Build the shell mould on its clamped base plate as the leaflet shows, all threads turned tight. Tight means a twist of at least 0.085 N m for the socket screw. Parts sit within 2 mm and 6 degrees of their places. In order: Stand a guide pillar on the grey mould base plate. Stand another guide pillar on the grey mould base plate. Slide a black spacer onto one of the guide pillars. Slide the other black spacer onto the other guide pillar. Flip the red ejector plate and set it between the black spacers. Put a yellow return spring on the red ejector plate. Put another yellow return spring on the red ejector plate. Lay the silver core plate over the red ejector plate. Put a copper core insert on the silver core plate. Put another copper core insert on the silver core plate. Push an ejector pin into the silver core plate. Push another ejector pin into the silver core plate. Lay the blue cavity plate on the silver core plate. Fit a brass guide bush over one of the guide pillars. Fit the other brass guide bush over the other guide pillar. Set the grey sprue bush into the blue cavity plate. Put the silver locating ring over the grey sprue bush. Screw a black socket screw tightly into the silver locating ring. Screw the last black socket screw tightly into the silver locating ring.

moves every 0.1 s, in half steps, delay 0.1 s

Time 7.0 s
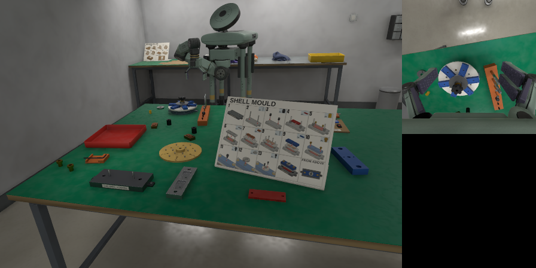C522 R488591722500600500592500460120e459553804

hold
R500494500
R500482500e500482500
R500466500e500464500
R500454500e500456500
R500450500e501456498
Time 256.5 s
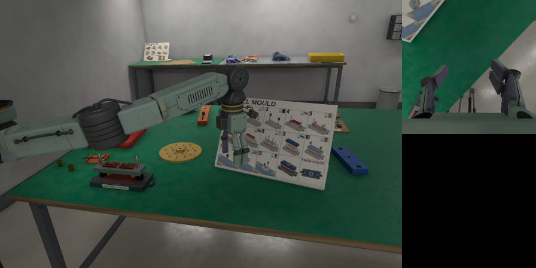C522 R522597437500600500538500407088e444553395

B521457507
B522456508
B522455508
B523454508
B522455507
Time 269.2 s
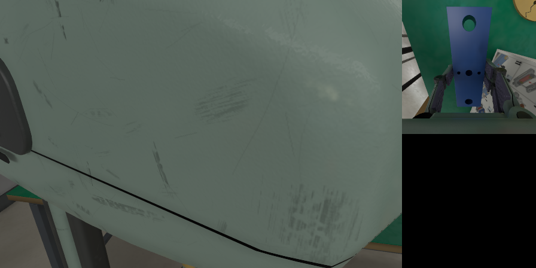C522 R503602469500600499525501597058e591539439

R378488550
R377490552502500501500
R377492552
R377492548
R378492546
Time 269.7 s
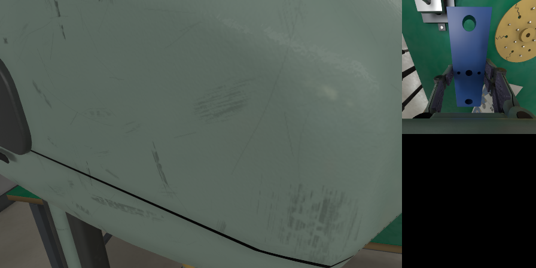C522 R470601482501600498525501597058e560538457

R381494545
R386496543
R394496541
R410494533
R421494528
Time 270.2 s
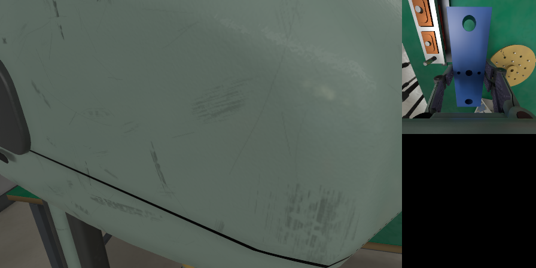C522 R440600494500600498525501597058e527542463

R437496525
R447496522
R462496516
R476496512
R489496508
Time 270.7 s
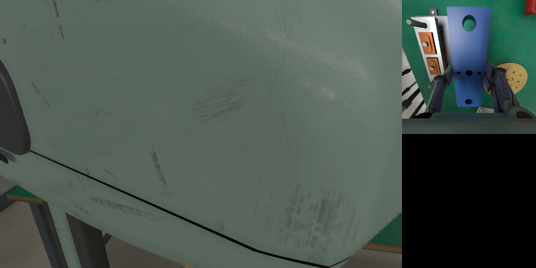C522 R425600499500600499525501597058e507546460

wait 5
R500494500
hold
R500494500
hold
hold
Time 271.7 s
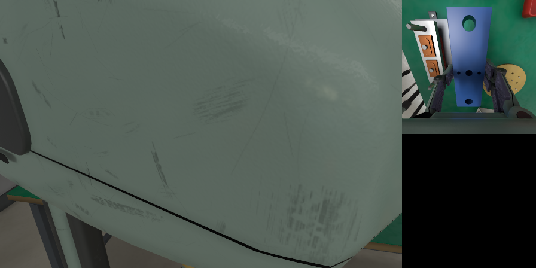C522 R424600500500600499525501597058e505547460

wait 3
R496496482
R491496461
R485496435500498500500
R479498416
R477498411
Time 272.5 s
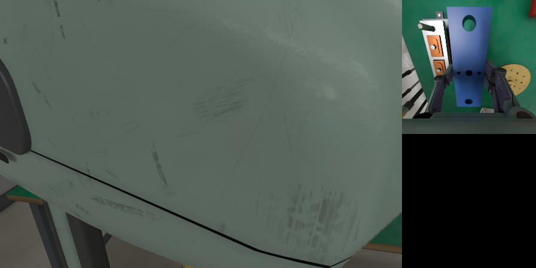C522 R422600492500600500524500597058e507545460

R479496416
R484496437
R489498453
R494506477
R498516492
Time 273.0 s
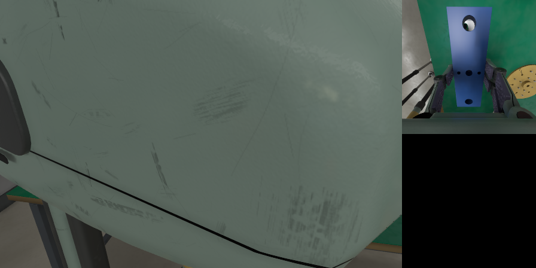C522 R417601473500600500524500597058e507543459

R500532500
R500540500
R500540500
R502534501
R502524501
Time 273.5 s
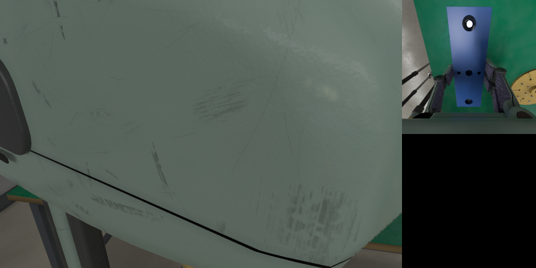C522 R417610472500600499524501597058e507547460

R500516500
R501508498
hold
hold
hold
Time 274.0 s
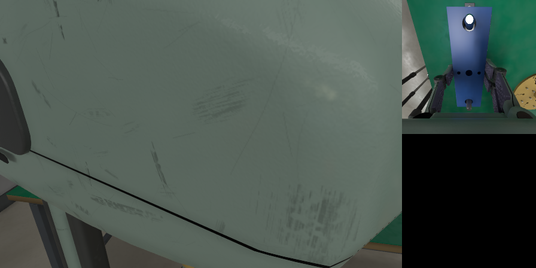C522 R417615472500600499524501597058e507549461

R500500500
R500504500
hold
hold
R500502500500500500512
hold
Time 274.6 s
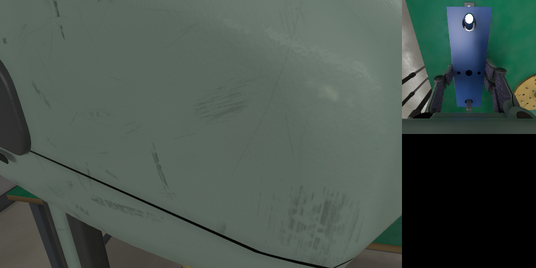C522 R417616472500600500524500597058e507550461

hold
R500500500
hold
hold
R500496500
R500482500
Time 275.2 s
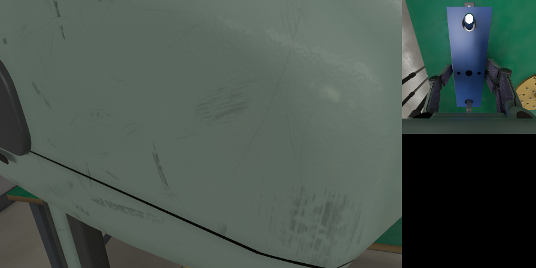C522 R417616472500600500524500597070e507550461

R500464500
R500442500500504500500
R498430499500506500491
R496438498500506500500
R496456498
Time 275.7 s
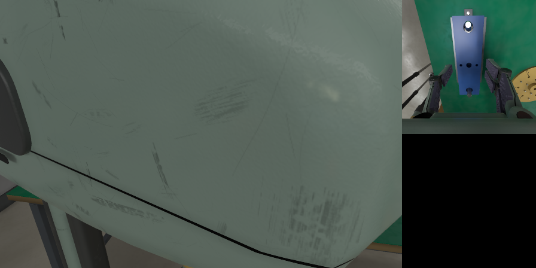C522 R417604472500600500526500596069e507544460

R498478499
hold
hold
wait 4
R500502500
hold
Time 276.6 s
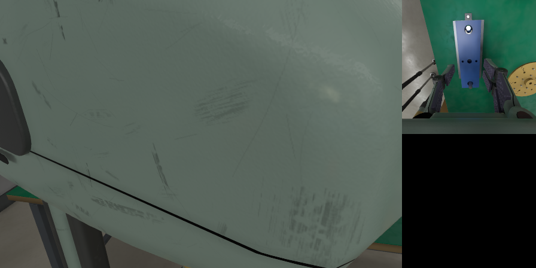C522 R417598471500600500528500596061e506542459

hold
hold
B499501500
B498503498
B495507496
B491512495
